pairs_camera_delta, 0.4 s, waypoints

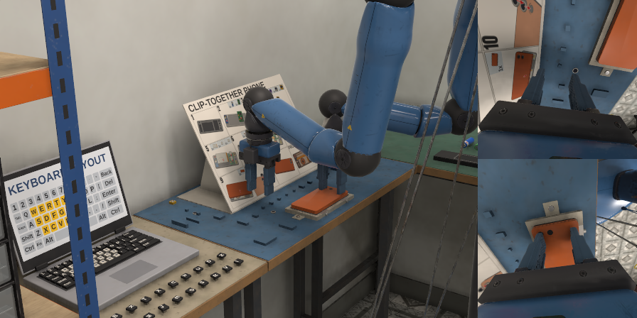R 245 73 1804, 3 94 33, 77 19 -61, 44. L 54 72 1740, 3 94 33, 78 19 -60, 44. Base. Camera 706, -3 -94 -33

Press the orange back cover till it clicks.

R: position x=+2 y=+3 z=-1 rotation rx=+0.2 ry=+1.0 rz=+0.4 grip=-1 | L: position x=+0 y=+0 z=+0 | base forward=+0 left=+0 turn_left=+0.0
